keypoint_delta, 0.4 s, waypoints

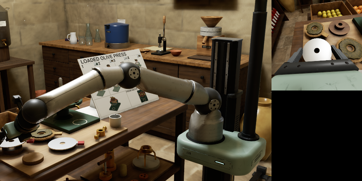R -449 491 1086, -58 65 50, 65 0 76, 100. Base. Camera 548, 0 28 96, 100 1 0

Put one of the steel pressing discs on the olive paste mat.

R503455509507500507494500492
